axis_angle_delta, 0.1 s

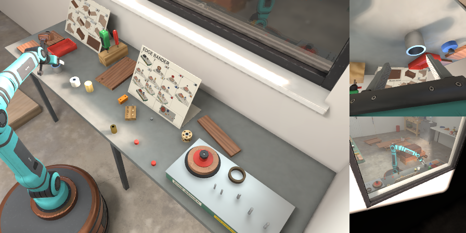R 559 428 100, 54 37 -76, -58 81 -1, 81. Base. Camera -23 -933 1175, 51 38 -77, 62 -79 2

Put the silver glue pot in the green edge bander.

position: -0.7 2.8 -0.7; rotation: 0.20 -0.08 0.98 4.3
